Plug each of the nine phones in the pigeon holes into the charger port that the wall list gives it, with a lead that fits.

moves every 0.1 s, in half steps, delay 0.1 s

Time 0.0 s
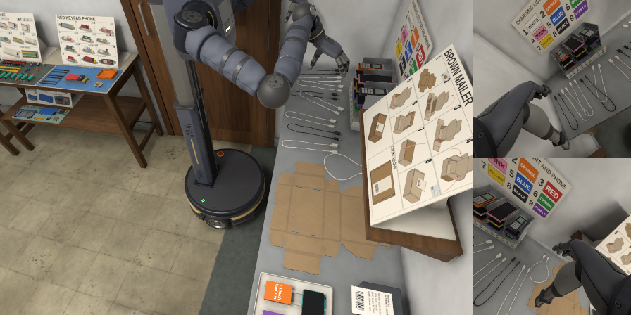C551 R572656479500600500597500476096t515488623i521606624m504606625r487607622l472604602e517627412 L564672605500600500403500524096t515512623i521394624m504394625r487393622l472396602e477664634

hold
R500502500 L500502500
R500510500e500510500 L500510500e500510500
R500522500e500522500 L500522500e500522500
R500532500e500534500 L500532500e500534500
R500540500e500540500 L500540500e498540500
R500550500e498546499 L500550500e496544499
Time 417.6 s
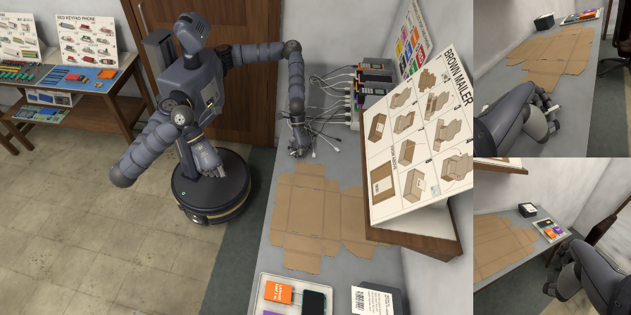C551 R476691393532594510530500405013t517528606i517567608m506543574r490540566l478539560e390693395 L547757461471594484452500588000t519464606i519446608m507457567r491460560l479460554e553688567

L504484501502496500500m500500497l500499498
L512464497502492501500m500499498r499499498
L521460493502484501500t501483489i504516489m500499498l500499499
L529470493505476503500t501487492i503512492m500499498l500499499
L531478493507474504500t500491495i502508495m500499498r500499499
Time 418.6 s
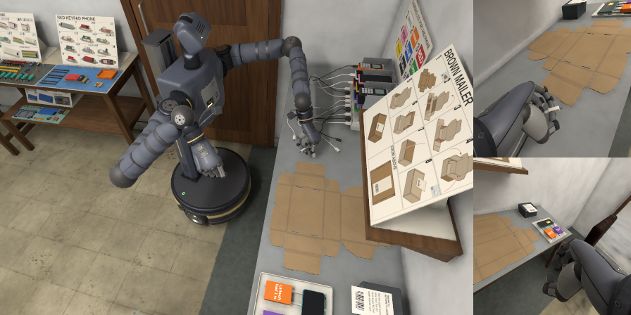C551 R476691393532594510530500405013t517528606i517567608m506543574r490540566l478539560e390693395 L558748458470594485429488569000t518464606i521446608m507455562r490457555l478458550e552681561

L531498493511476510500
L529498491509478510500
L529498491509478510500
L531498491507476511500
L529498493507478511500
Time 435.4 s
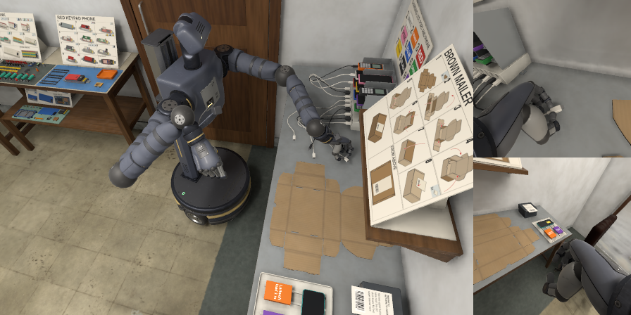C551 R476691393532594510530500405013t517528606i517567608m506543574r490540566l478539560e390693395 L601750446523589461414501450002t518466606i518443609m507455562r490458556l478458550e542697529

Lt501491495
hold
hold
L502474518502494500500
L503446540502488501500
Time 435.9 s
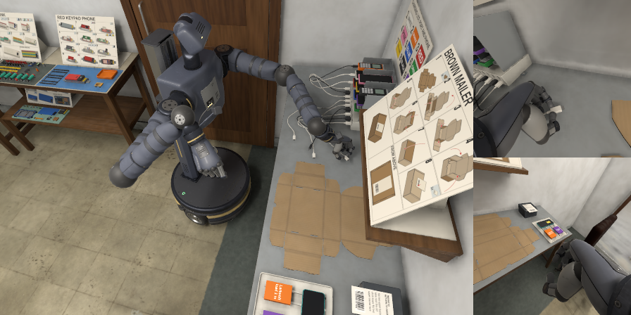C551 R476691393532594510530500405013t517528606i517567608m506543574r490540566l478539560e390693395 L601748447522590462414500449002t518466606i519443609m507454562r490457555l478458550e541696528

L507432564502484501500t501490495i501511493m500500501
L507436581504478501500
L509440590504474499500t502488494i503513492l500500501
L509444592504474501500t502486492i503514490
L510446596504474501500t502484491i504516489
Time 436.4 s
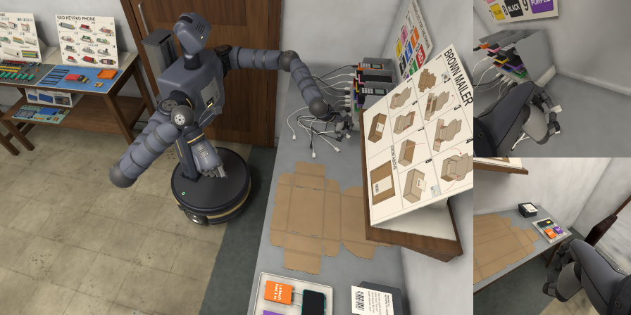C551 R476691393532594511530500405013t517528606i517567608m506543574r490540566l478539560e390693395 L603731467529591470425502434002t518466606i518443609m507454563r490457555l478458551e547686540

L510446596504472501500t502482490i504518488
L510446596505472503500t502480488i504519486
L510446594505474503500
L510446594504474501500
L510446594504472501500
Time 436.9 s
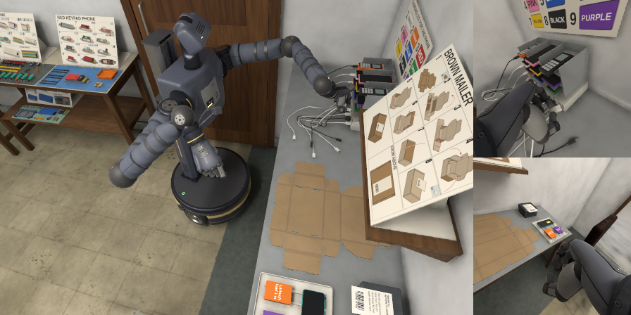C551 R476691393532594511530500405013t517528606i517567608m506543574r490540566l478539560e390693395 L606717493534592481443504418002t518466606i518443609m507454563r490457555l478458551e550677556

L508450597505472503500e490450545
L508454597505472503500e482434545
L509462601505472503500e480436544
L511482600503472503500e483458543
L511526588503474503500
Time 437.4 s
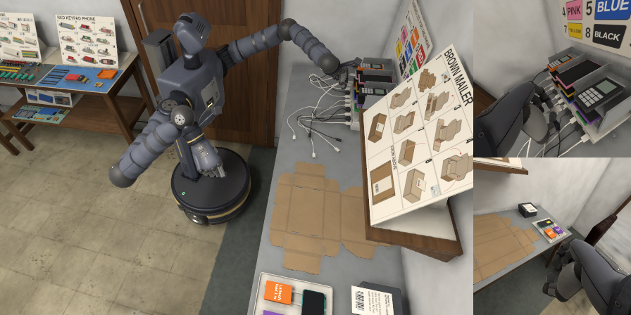C551 R476691393532594510530500405013t517528606i517567608m506543574r490540566l478539560e389693395 L609705520536593493466506406002t518466606i518443609m507454563r490457555l478458551e547664569

L508568570503478503500t502482489i504518487
L507594554502484501500t501486493i503514491m500500499l500500499
L508598543502488501500t501491495i502510494
L518592533502490501500
L532580521502492501500
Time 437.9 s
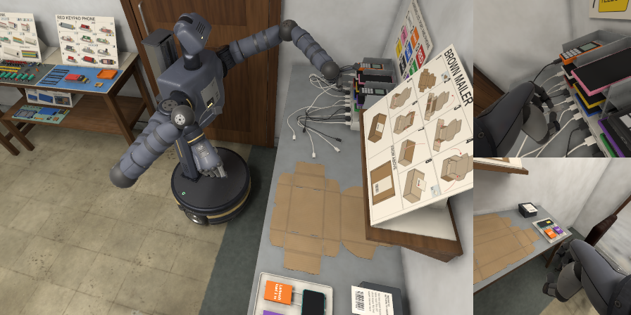C551 R476691393532594510530500405013t517528606i517567608m506543574r490540566l478539560e390694395 L611725536535594501482507402002t518466606i518443609m507454562r490457555l478458550e549669578

L545554506m500500501
L546528495500498500500t500490495l501500501
L529508493t501488493i503513492
L510500498t501486492i503514490
Lt501487493i503514491
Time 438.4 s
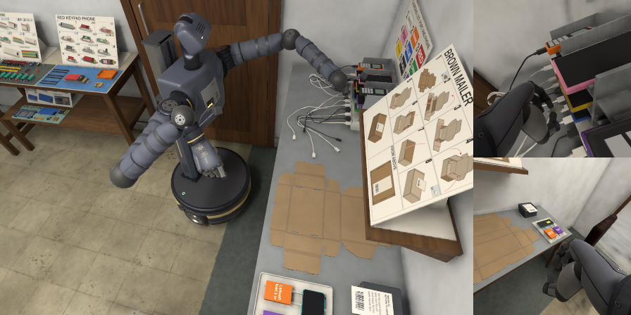C551 R476691393532594510530500405013t517528606i517567608m506543574r490540566l478539560e390694395 L621735537534594502485508401003t518466606i518443609m507454563r490457555l478458551e552677573

Lt500491495i502510494m500500499
L500500500
hold
Lm500500501
hold
L500500500
L505500497
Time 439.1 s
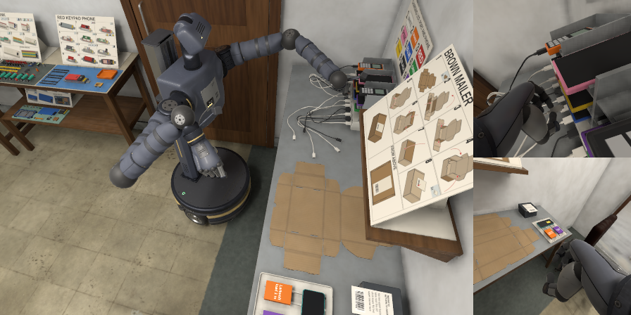C551 R476691393532594510530500405013t517528606i517567608m506543574r490540566l478539560e390694395 L621735537534594502485508401003t518466606i518443609m507454563r490457555l478458551e552677573

L511502495
L511502495
L508500498
L506498499
L506500499t501490495
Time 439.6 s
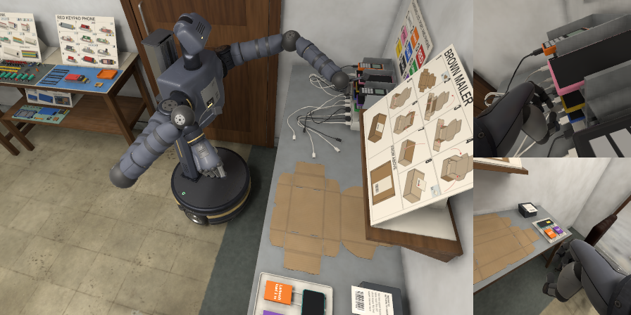C551 R476691393532594510530500405013t517528606i517567608m506543574r490540566l478539560e390694395 L623736536534594502485508401003t518466606i518443609m507454563r490457555l478458551e552678570

L508502498t502488494i503513492
L508502498t502486493i503514491
Lt503484491i504516489
L506500499t503482490i504518488
Lt503481488i504519486
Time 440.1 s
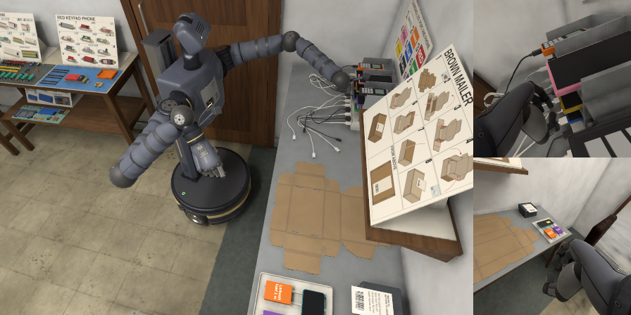C551 R476691393532594510530500405013t517528606i517567608m506543574r490540566l478539560e390694395 L623735536534594502485508401002t517466606i518443609m507454563r490457555l478458551e552679570

hold
hold
hold
L507502496
Lt504479487i505522484
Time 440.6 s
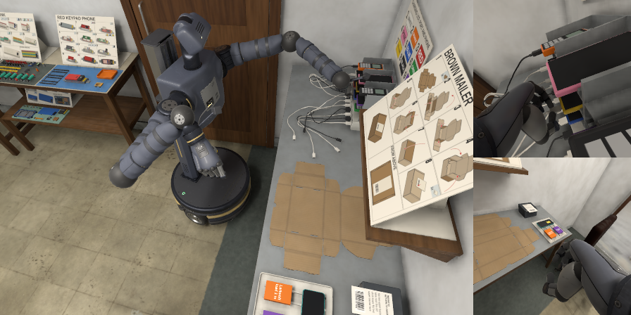C551 R476691393532594510530500405013t517528606i517567608m506543574r490540566l478539560e390694395 L623735536534594502485508401002t517465606i519443609m507454563r490457555l478458551e552679570

L509502496t504478486i505522483
L510502498
L512502497
L513504495
L513504495
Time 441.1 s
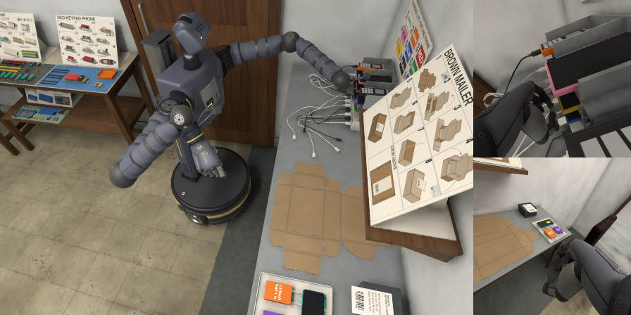C551 R476691393532594510530500405013t517528606i517567608m506543574r490540566l478539560e390694395 L624735536534594503485508401002t517465606i518442609m507454563r490457555l478458551e552679569

L513504495
hold
hold
hold
L508502498
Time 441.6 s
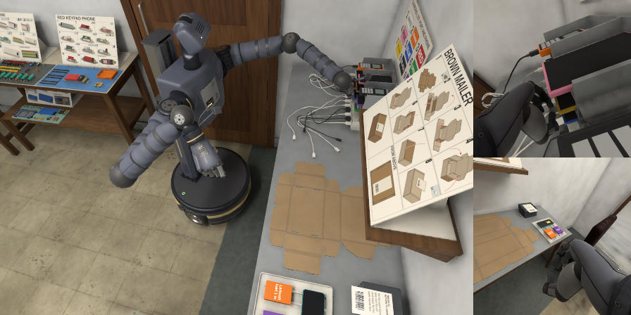C551 R476691393532594510530500405013t517528606i517567608m506543574r490540566l478539560e390694395 L625736536535594502485508401002t516465606i518442609m507454563r490457555l478458551e552679568

hold
L510500498
hold
hold
hold
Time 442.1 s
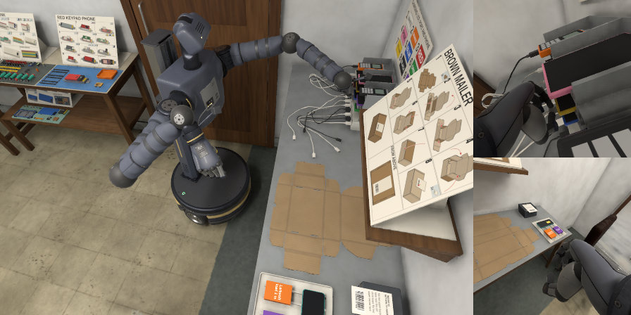C551 R476691393532594510530500405013t517528606i517567608m506543574r490540566l478539560e390694395 L625735536534594502485508401002t515465606i518442609m507454563r490457555l478458551e552679568

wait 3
L509500494
hold
hold
L509502496
Lt507478486
hold
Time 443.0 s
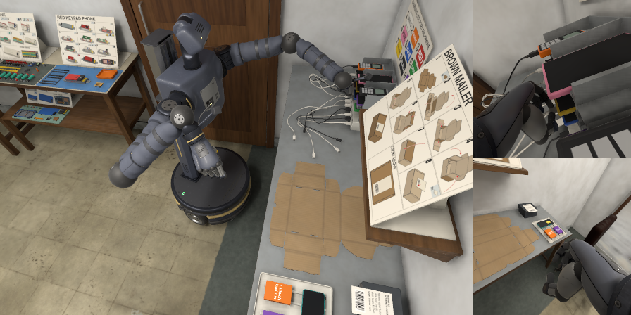C551 R476691393532594510530500405013t517528606i517567608m506543574r490540566l478539560e390694395 L625735536534594503486508401002t515465606i518442609m507454563r490457555l478458551e552680567

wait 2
L511500493
hold
Lt505478485
L511502495
hold
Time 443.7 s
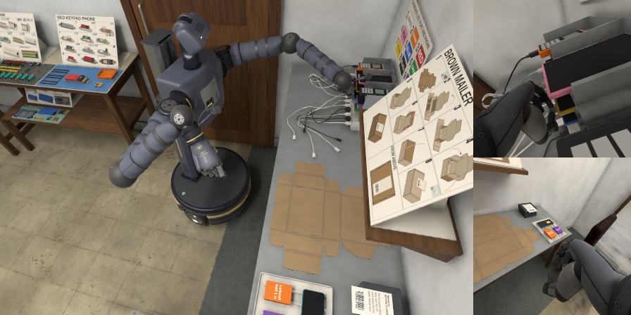C551 R476691393532594510530500405013t517528606i517567608m506543574r490540566l478539560e390694395 L625735536534594503486508401002t515465606i518442609m507454563r490457555l478458551e552680567

hold
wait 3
Lt506480487i505522483
L505502497t503490495i502512493
Lt500501500i500500501
L503502497t500502500i500498500
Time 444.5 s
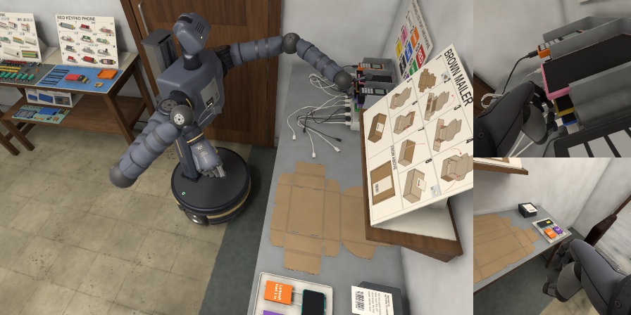C551 R476691393532594510530500405013t517528606i517567608m506543574r490540566l478539560e390694395 L626735536535594502485508401001t514464605i518442609m507454563r490457555l478458551e552680567

L501502498t500504501i500497500
Lt500505502i500496499
L497500503t501503500i499495499m500501503r500502502l500501502
L491502506496504501500t502501500i499497499m500502507r500501504
L483504508492508500500t503500500i500499499m500502507r500502507l501502506
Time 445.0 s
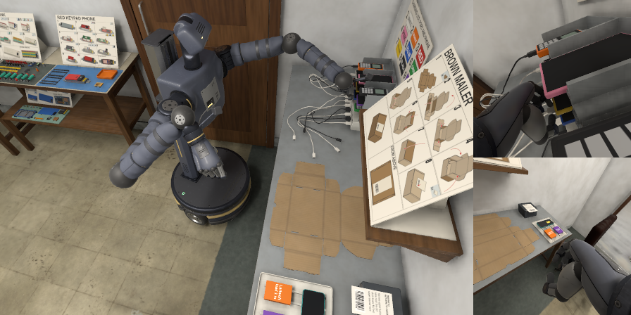C551 R476691393532594510530500405013t517528606i517567608m506543574r490540566l478539560e390694395 L626736535534594502485508401009t514469607i518437609m507455564r490457556l478458551e552679568

R502498501 L481506508488510501500i500501499m500501507l500501503
L481504507490510500500r500501503l501503504
R500500500 L488502503494506501500m500500503r500500502l501501503
L495500497r500500502
Lr500500502
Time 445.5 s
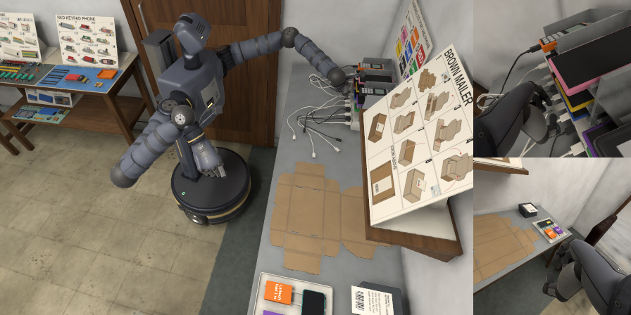C551 R476691393532594510530500405013t517528606i517567608m506543574r490540566l478539560e390694395 L622737537534594492478500403008t517469607i518436608m507457573r490459563l479462557e552678578

R498500500 Lr500500502l500500501
R498500500 Lt501496500i501504500m500500501l500500501
Lt501495500i501505500
L502500500i500505500
Lt500498500i500505500
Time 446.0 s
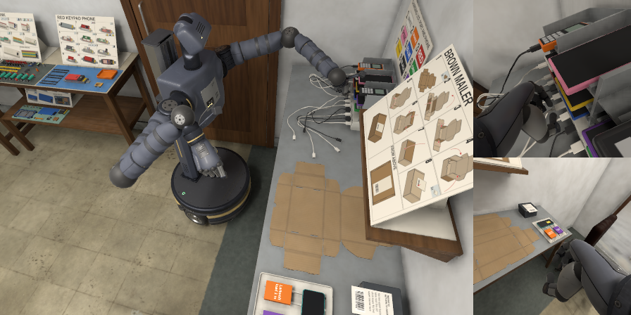C551 R476691393532594510530500405013t517528606i517567608m506543574r490540566l478539560e390694395 L622737536534594492478500403004t518467607i518439608m507457574r490459566l479461559e552678578

Li501505500
Lt500499500i501505500
Lt500498500i500500499
Lt500497500
Lt500498498i500505498
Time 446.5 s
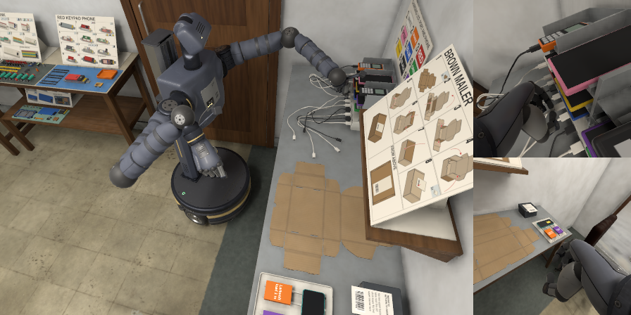C551 R476691393532594510530500405013t517528606i517567608m506543574r490540566l478539560e390694395 L622737536534594492478500402000t518464607i519445608m507457574r490459566l479461559e552678577

Lt501491494i502512494m500500497r500500498l500499498
L500498500t501488492i503515492r500500497l501500497
Lt501490494i502512493m500500497l501500497
Lt501488493i501513492m500500497r500500497l501500497
Lt502487492i503514491m500500497r500500497
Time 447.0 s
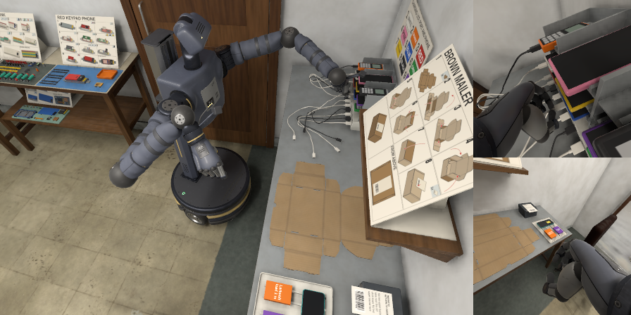C551 R476691393532594510530500405013t517528606i517567608m506543574r490540566l478539560e390694395 L622737537534594492478500402000t518462605i520447607m507457571r490459563l479461557e552678577

Lt502486492i503515491m500500497l500500498
Lt503483490i504517489m500500497r500500497l500500498
L502500500t503482489i504518488m500500497l500500498
Li504518487m500500497r500499497l500499498
L505502497m500500497
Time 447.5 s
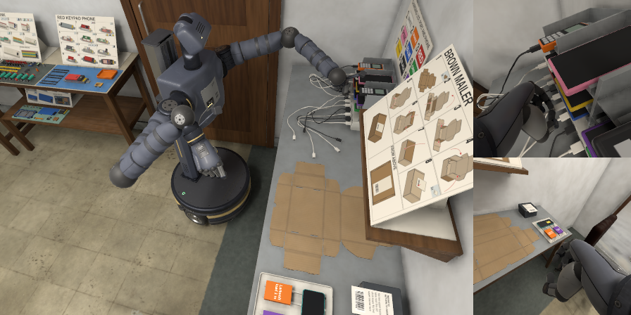C551 R476691393532594510530500405013t517528606i517567608m506543574r490540566l478539560e390694395 L622737536534594492478500402000t517461605i519447607m507457567r490459559l479461553e552678577

L509502496
L511504495m500499498r499499499l500499499
L513504493
L513504493
Lm500499500r500499499l500499499
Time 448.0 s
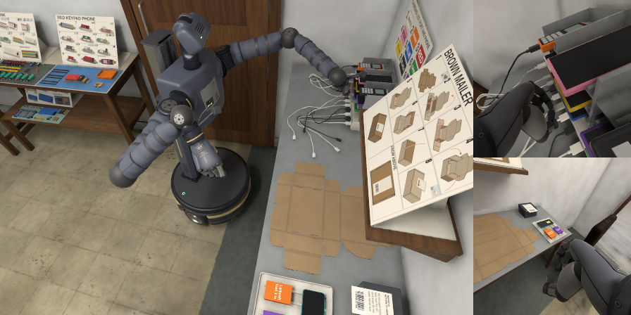C551 R476691393532594510530500405013t517528606i517567608m506543574r490540566l478539560e390694395 L622737536534594493478500402000t516461605i519447607m507456563r490458557l478459552e552678576

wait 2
Lt504484490i504516489l500500501
Lt502494496i501506495m500501505r500501502l501502502
Lt501504500i499494499m499501510r500502507l501503504
Lt501509503i499490501m499501506r500502505l501502508
Lt502510504i499490502
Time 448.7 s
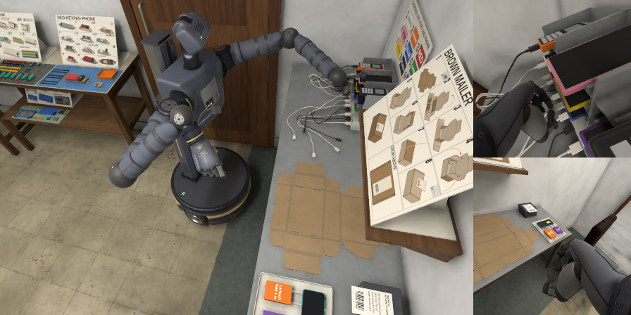C551 R476691393532594510530500405013t517528606i517567608m506543574r490540566l478539560e390694395 L622737536534594492478500402000t516461604i519445606m507456568r490459559l479460553e552678576

Lt503510504i499492501m500500502r500500502l500500504
L502502500t501503500i499497500r500500502
R500498502 L499498504t500499499i500501500m500500504r500500502
L497498505i500502500m500500502r500500502
L495500505r500500502
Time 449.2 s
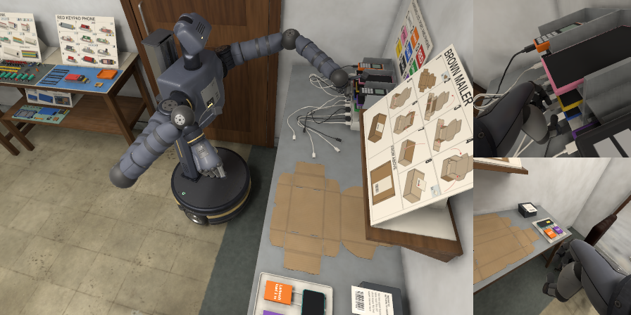C551 R476691393532594510530500405013t517528606i517567608m506543574r490540566l478539560e390694395 L624737535534594492478500403011t518471607i517434608m506457573r490459564l478461559e552679575

L491500504r500500502
L487498505
R498500500 L485484506
L482462504
R498500499 L478444493500506500500
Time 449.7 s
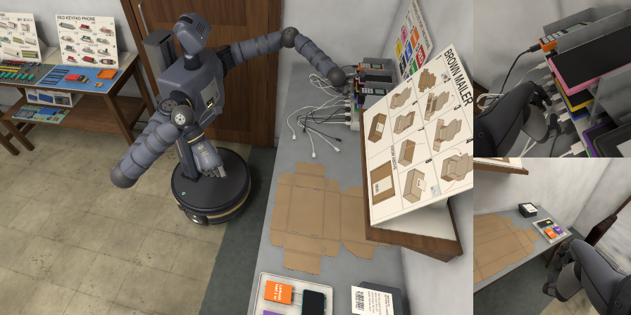C551 R476691393532594510530500405013t517528606i517567608m506543574r490540566l478539560e390694395 L621736537534594492478500402009t518470607i518436608m506457574r490460566l479461559e551677578

R498500499 L469438481500518500500
L464450468500528502500e487464522
L464472461500534502500e490474517
L467488456500536500500e493484514
L469494454500538500500
